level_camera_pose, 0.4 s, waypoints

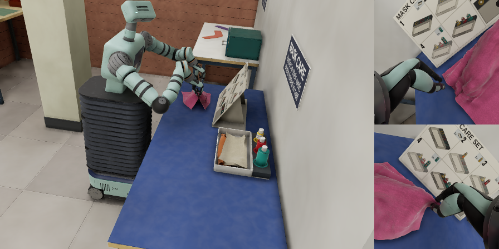R 119 816 1635, 3 99 10, 99 -2 -11, 0, tips 16 39 101, 14 51 105, 5 38 53. L 140 819 1839, 2 99 -11, -99 3 11, 0, tips 12 -30 105, 14 -47 107, 5 -37 59. Base. Camera 911, 4 53 85, 100 -7 0
R530704659503599510599498489000t500500500i500500500m500500500 L535705710502599489401503511000t500500500i500500500m500500500 B500500500

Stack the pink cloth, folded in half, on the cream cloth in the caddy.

Rt498506497i502485494 L530717706499599490400499506035t501523499i499476499m500500502
